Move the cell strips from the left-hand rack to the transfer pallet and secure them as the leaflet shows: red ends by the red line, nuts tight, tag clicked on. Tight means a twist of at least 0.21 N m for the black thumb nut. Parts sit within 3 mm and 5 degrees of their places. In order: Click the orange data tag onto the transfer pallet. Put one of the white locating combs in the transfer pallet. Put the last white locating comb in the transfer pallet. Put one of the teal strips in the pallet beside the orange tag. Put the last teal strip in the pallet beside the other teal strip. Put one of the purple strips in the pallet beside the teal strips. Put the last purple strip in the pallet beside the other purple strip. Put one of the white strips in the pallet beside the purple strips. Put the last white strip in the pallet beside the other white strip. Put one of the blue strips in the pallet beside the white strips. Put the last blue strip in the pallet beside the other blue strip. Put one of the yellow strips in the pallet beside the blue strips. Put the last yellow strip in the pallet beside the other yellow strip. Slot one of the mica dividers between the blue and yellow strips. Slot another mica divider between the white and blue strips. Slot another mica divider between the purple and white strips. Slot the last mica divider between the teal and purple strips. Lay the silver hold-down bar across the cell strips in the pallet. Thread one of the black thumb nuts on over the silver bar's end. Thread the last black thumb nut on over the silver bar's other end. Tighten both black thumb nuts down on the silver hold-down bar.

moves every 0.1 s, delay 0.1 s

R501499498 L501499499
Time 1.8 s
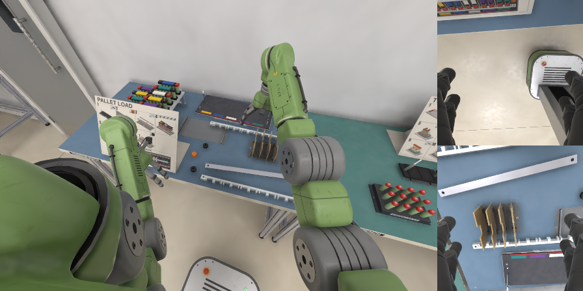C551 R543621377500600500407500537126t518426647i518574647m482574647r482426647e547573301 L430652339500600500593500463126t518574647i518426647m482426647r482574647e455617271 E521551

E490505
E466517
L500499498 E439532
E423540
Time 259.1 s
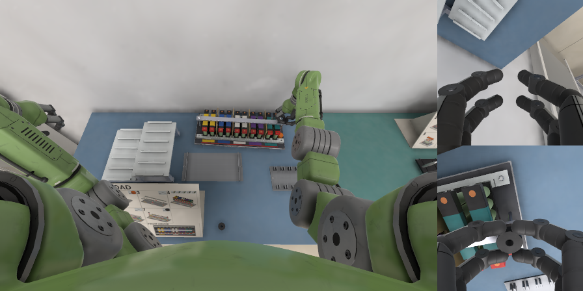C562 R584678381499600501593501464005t519489630i518509630m482509630r482490630e565604307 L371608329468587538423500436017t518516646i518483647m482483646r482516646e426613271 E500562

R500500499500556500500i500494498m500495498r500505498
R500501499500556500500t500502499i500495498m500496498
R500501499500555500500
R500500499500555500500t500501499i500496498r500504498
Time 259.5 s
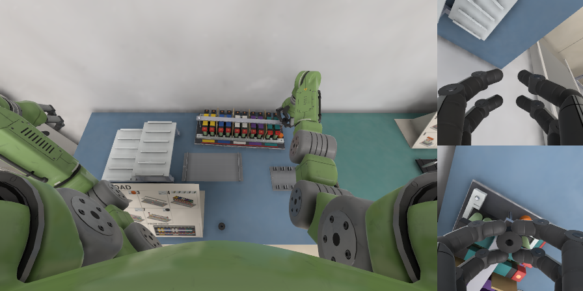C562 R584678381500600501535501406004t519489631i518509631m482509630r482490631e565607306 L371608329468587538423500436017t518516646i518483647m482483646r482516646e427613271 E500562

R500500499500555500500m500497499
R500501499500555501500t500501500r500503499
R501501499500555501500
R501501499500555500500
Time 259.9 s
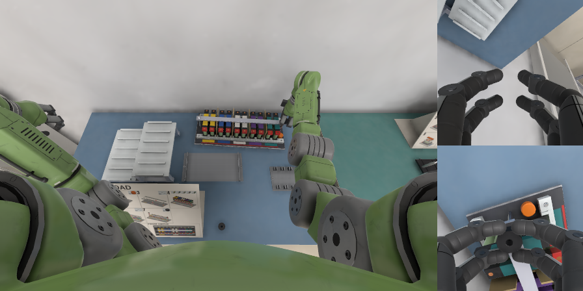C562 R584678381500600501454501411005t519489631i518509631m482509631r482490631e564610305 L371608329468587538423500436017t518516646i518483647m482483646r482516646e426613271 E500562

R501501499500555500500i500497499m500498499
R501501499500555500500
R501501499500555500500
R501501499500555501500
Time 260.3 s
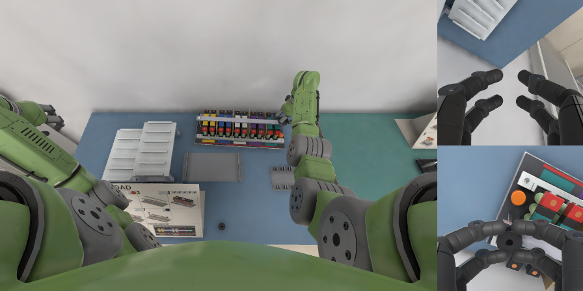C562 R584679381501600501404501474005t519489631i518509631m482509631r482490631e564612305 L371609329468587538423500436017t518516646i518483647m482483646r482516646e427613271 E500562

R501501499500555501500
R501501499500555500500
R501501499500555500500
R501501498500555501500i500498499r500502499
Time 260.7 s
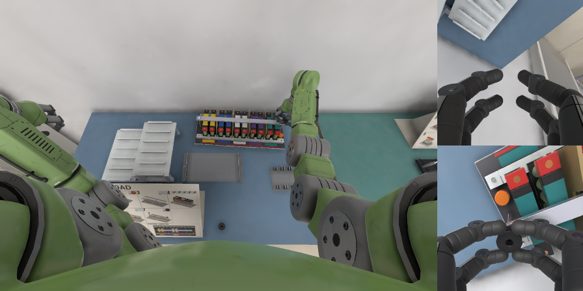C562 R584679381501600500416501554005t519489631i518509631m482509631r482490631e564614306 L371609329468587538423500436017t518516646i518483647m482483646r482516646e427613271 E500562

R501501498500555501500
R501501498500555500500
R501500498500555500500
R500501498500555500500i500497499r500503499
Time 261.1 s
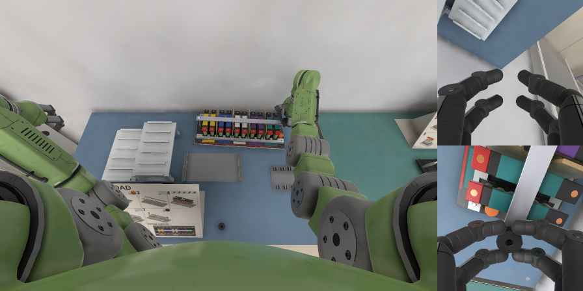C562 R584679381501600499483501599005t519489631i518510631m482509631r482490631e564614306 L371609329468587538423500436017t518516646i518483647m482483646r482516646e426613270 E500562

R500501498500555500500
R500501498500548500500
R500501498500527500500
hold
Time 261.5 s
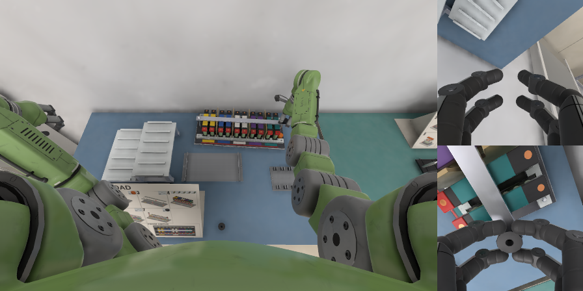C562 R584679381500600499553501585005t519489631i518510631m482509631r482490631e565615306 L371608329468587538423500436017t518516646i518483647m482483646r482516646e426613270 E500562

R500501498500501500500
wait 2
Ri500498500m500499500r500502500
Rt500500499i500499500r500501500
Rt500499500i500501500m500501500r500499500
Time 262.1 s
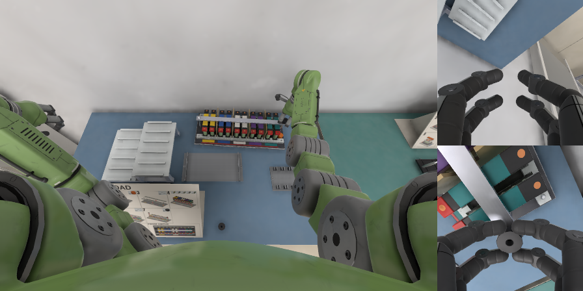C562 R584679381500600499556501583005t519489631i518510631m482510631r482490631e565615306 L371608329468587538423500436017t518516646i518483647m482483646r482516646e426613270 E500562

Rt500498500i500502500m500502500r500498500
Rt500497500i500503500m500503500r500497500
Rt500497500i500503500m500503500r500496500
Rt500494500i500508500m500508500r500492500
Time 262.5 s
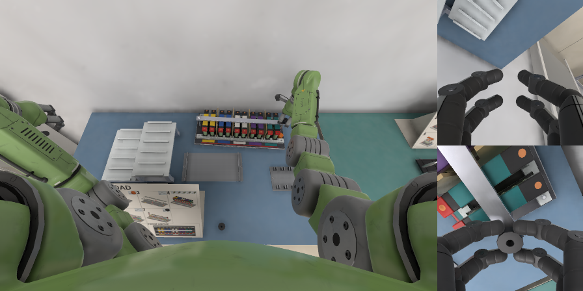C562 R584679381500600499556501583008t519487631i518511630m482511630r482489631e565615306 L371609329468587538423500436017t518516646i518483647m482483646r482516646e426613270 E500562

Ri500509500m500509500r500492500
Rm500506500r500495500
Ri500502500m500502500
hold
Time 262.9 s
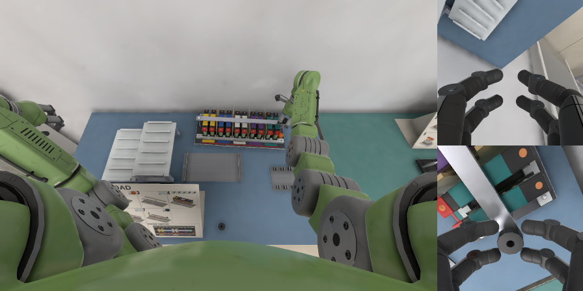C562 R584679380500600499556501583023t519481631i518520630m482520630r482481631e565616306 L371608329468587538423500436017t518516646i518483647m482483646r482516646e426613270 E500562

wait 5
Lt500501501i500499500m500499501r500502501
Lt500511504i500489503m500489504r500512504
Lt500528505i500469505m500469505r500531505
Lt500545501i500454501m500454501r500547501
Lt500542497i500455496m500456496r500544496
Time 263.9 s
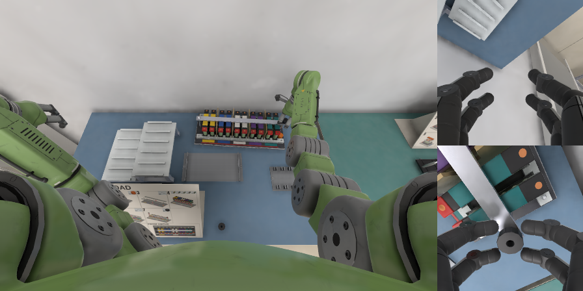C562 R584679380500600499556501583023t519481631i518520630m482520630r482481631e565616306 L371608329468587538423500436058t518537652i518463652m482463652r482537651e426613270 E500562

Lm500472495r500528495
Lt500514496m500487496
hold
hold
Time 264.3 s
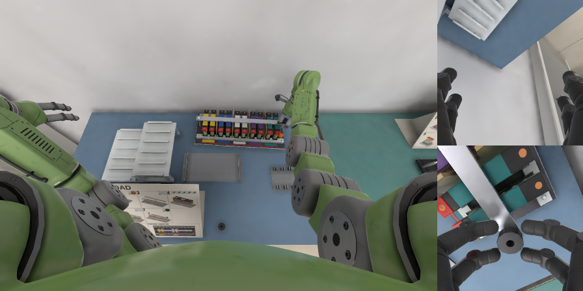C562 R584679380500600499556501583023t519481631i518520630m482520630r482481631e565616306 L371608329468587538423500436126t518573647i518427647m482427647r482573647e426613270 E500562

Lt501500500
L502501500500503500500t500492500i500504500m500504500r500497500
L508506503499512500500t500487500i500510500m500510500r500491500e503499496
L514512505498522499500t500488500i500512500m500512500r500489500e506497492
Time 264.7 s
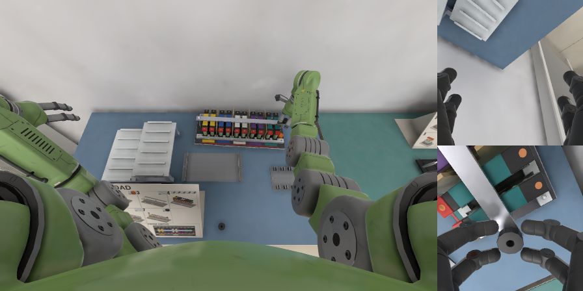C562 R584679380500600499556501583023t519481631i518520630m482520630r482481631e565616306 L372609329470587539420500440124t518570647i518429647m482429647r482571647e426613270 E500562

L518517508497530499500t500491500i500511500m500511500r500490500e508495491
L522520510497534499500t500494500i500511500m500511500r500490499e507495493
L526520511497535499500t500496500i500511500m500511500r500490500
L530520512497535499500t500495500i500511500m500511500r500489500
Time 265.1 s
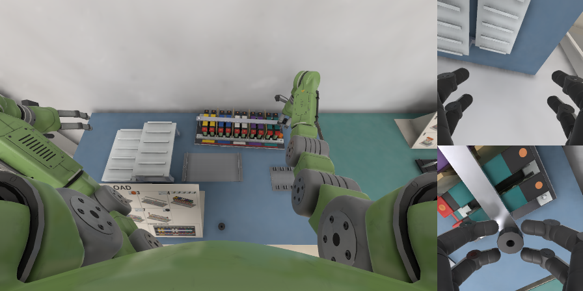C562 R584680380500600499556501583023t519481631i518520630m482520630r482481631e564616306 L381618334491589544402499481097t518557647i518444647m482445647r482556647e429612267 E500562

L535521513496535500500t500494500i500511498m500511498r500489499
L540520514497535500500t500492500i500512493m500511493r500489496
L546520515497535501500t500492500i500512488m500512488r500488490
L551520515497535501500t500492497i500512486m500512486r500487485
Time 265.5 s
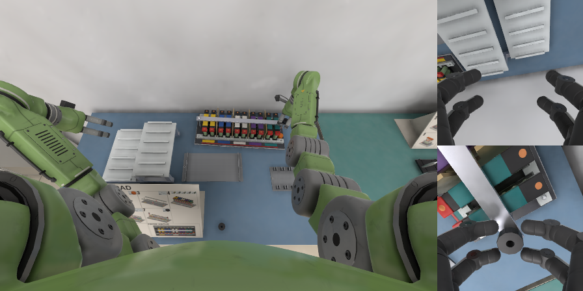C562 R584680380500600499556501583023t519481631i518520630m482520630r482481631e565616306 L398627340513592538406499534073t518549647i518460642m482460642r482542644e433610267 E500562

L555520513497535502500t500491494i500511491m500511491r500489489
L557520511497535502500t500491491i500510496m500510496r500490494
L559519507498534502500t500490488i500509499m500509499r500491498
R500499499 L560518503499533502500t500490490i500506499m500506499r500494499
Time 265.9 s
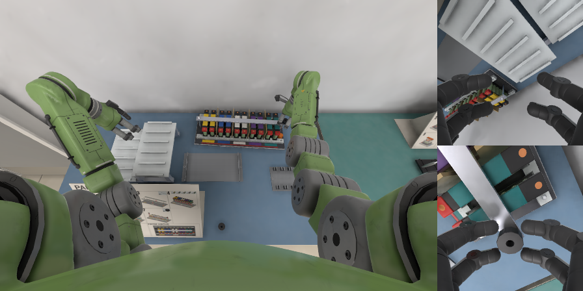C562 R584680380500600499556501583023t519481631i518520630m482520630r482481631e564616306 L422636345526594522437500577047t518537639i518474631m482474631r482527631e438609269 E500562

L561518498499532502500t500491494r500495500
L560518494499531502500t500491498m500502500r500497500
L560518490499530502500t500492499i500501500e515508498
L560517487500530503500t500497499i500504499m500504499r500497498e514508497
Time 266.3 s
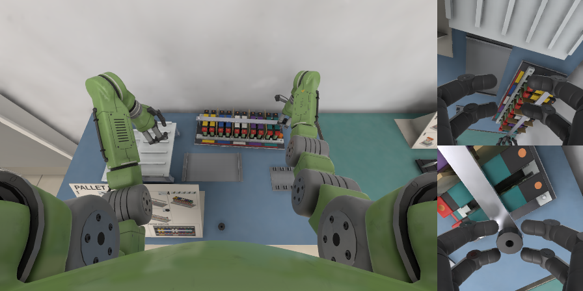C562 R584679380500600499556501583023t519481631i518520630m482520630r482481631e564615306 L449645343529595506481500598030t518524631i518478630m482479631r482521631e445609268 E500562

L559517483500530503500t500501500i500500501m500501500r500500499e514506494
L557518478500531502500t500500499i500502499m500502499r500498499e513504493
L554519473501532502500t500498500i500499500m500498500r500501501e511505491
L552519469501532502500i500499500e510506489
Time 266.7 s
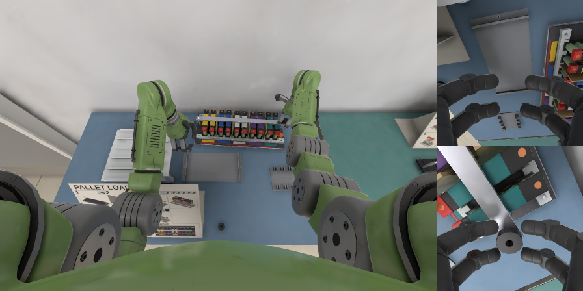C562 R584679380500600499556501583023t519481631i518520630m482520630r482481631e564616306 L474652335524597493527500596026t518522630i518480630m482481630r482520630e451611265 E500562

L550519464502532502500
L547518461502532502500
L543519458502533502500
L539520456502534501500
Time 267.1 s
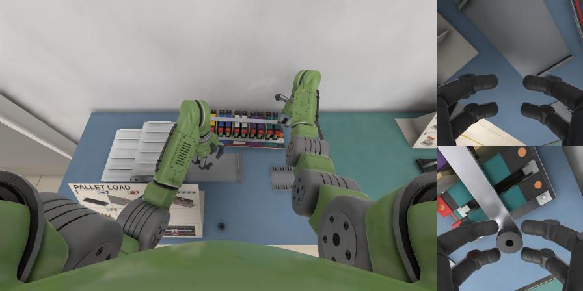C562 R584679381500600499556501583023t519481631i518520630m482520630r482481631e564615306 L496660319514598486570500571026t518521630i518479630m482479630r482521631e455613259 E500562

L533520454503534501500
L526520454503534500500
L519521453503535500500
L514521453504535500500
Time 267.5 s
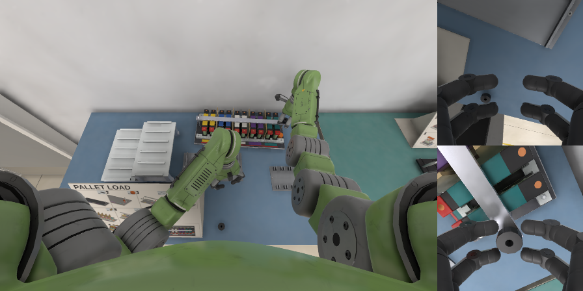C562 R584679381500600499556501583023t519481631i518520630m482520630r482481631e564615306 L509670299504599486597500526026t518521630i518479630m482479630r482521631e454616253 E500562

L509521456504535499500
L504521459503535498500
L499521462503535498500
L495520466503535498500
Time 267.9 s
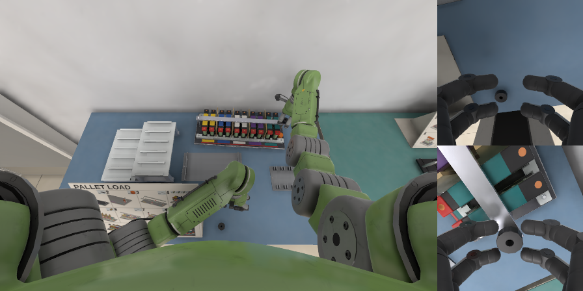C562 R584679381500600499556501583023t519481631i518520630m482520630r482481631e564615307 L512678283498600491598500479026t518521630i518479630m482479630r482521631e448618247 E500562

L491520471503534497500
Re500498501 L487521474502534497500e475512492
Re500497501 L485521476502534497500e474517494
Re500497501 L485519479502532497500e475514495
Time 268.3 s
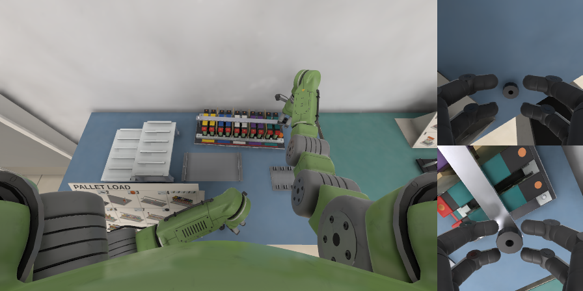C562 R584679381500600499556501583023t519481631i518520630m482520630r482481631e564615307 L508687270497600497573500432026t518521630i518479630m482479630r482521631e438621244 E500562

Re500497501 L487514484502525498500e480508497
Re500497501 L491510489501517499500e486504499
L496505494500508499500
hold
